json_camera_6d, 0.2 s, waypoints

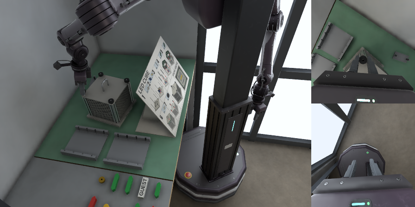R 582 71 1442, 8 69 72, 38 64 -67, 40. L -334 -62 1100, -11 72 68, -23 -69 69, 24. Base. Camera 1724, -8 -69 -72
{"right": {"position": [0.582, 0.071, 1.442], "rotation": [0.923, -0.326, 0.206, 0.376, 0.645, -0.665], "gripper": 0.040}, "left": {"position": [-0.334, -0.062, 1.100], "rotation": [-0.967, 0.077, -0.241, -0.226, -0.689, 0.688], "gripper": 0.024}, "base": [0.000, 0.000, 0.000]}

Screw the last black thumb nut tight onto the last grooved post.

{"right": {"position": [0.582, 0.071, 1.442], "rotation": [0.923, -0.325, 0.206, 0.376, 0.645, -0.665], "gripper": 0.040}, "left": {"position": [-0.334, -0.059, 1.103], "rotation": [-0.968, 0.077, -0.241, -0.226, -0.689, 0.688], "gripper": 0.000}, "base": [0.000, 0.000, 0.000]}
